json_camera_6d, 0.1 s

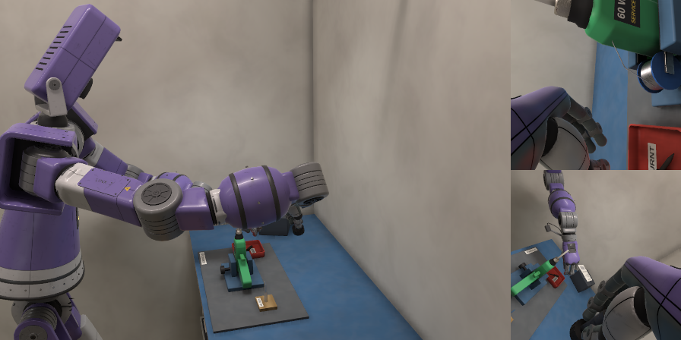R 98 120 1143, 22 74 63, -34 -54 76, 5, tips 16 36 125, 24 56 125, 7 56 126, -10 43 57. L -15 205 1624, 42 56 72, -85 -5 53, 15, tips 15 -33 124, 24 -62 125, 6 -63 125, -10 -40 65. Base. Camera 771, -4 -95 -29
{"right": {"position": [0.098, 0.120, 1.143], "rotation": [-0.912, 0.387, -0.136, -0.345, -0.544, 0.765], "gripper": 0.005, "thumb": [0.016, 0.036, 0.125], "index": [0.024, 0.056, 0.125], "middle": [0.007, 0.056, 0.126], "ring": [-0.010, 0.043, 0.057]}, "left": {"position": [-0.015, 0.205, 1.624], "rotation": [-0.330, 0.829, -0.452, -0.846, -0.048, 0.531], "gripper": 0.015, "thumb": [0.015, -0.033, 0.124], "index": [0.024, -0.062, 0.125], "middle": [0.006, -0.063, 0.125], "ring": [-0.010, -0.040, 0.065]}, "base": [0.000, 0.000, 0.000]}

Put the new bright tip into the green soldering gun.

{"right": {"position": [0.097, 0.120, 1.143], "rotation": [-0.912, 0.387, -0.136, -0.345, -0.544, 0.765], "gripper": 0.000, "thumb": [0.014, 0.043, 0.122], "index": [0.023, 0.053, 0.125], "middle": [0.006, 0.052, 0.124], "ring": [-0.010, 0.043, 0.057]}, "left": {"position": [-0.007, 0.184, 1.589], "rotation": [-0.288, 0.765, -0.576, -0.858, 0.061, 0.510], "gripper": 0.018, "thumb": [0.015, -0.031, 0.124], "index": [0.024, -0.063, 0.125], "middle": [0.006, -0.064, 0.125], "ring": [-0.010, -0.040, 0.066]}, "base": [0.000, 0.000, 0.000]}
